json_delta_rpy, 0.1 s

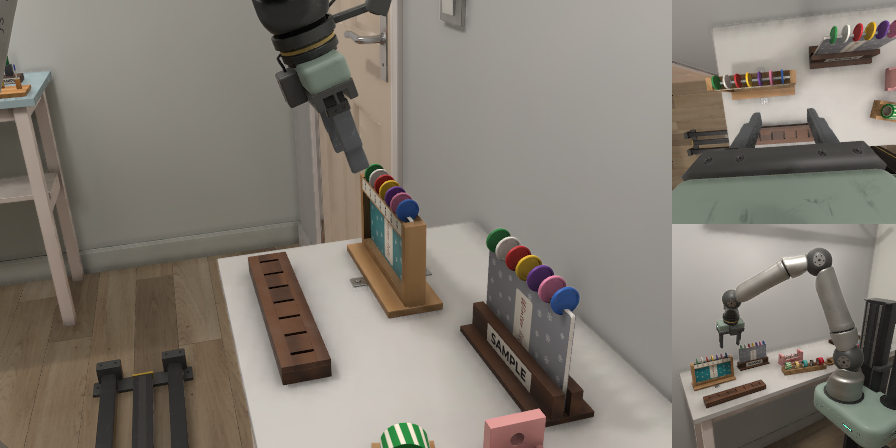R 390 -385 218, 0 -31 -95, -100 0 0, 66. Base. Camera -355 -192 473, 89 -21 -41, -24 -97 -4

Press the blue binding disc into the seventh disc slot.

{}
